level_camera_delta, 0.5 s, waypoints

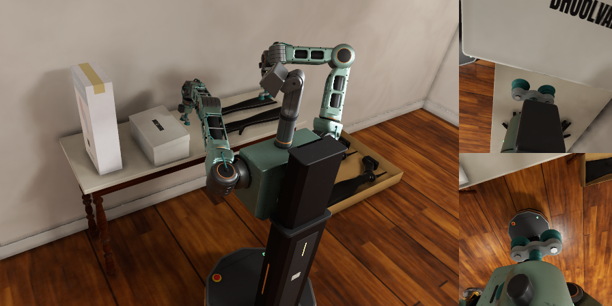R 230 831 1542, 0 100 0, 84 0 54, 40. L -149 1066 1653, -15 98 -11, -54 1 84, 40. Camera 1942, 5 60 80, 100 -8 0

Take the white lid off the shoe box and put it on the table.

R500500499 L429474431509500485500
